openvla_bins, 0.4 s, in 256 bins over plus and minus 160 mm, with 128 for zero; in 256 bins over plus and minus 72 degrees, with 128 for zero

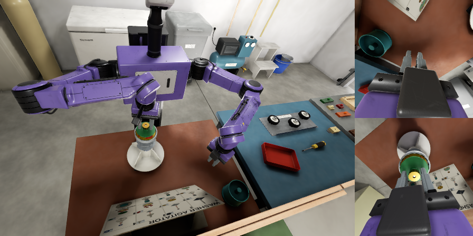R -133 31 675, -15 64 76, 99 11 10, 37. L 160 192 723, -14 64 75, -65 -63 42, 17. Base. Camera 829, 15 -64 -75

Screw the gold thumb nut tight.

128 128 128 139 77 68 101 128 128 128 128 128 128 46 128 128 128
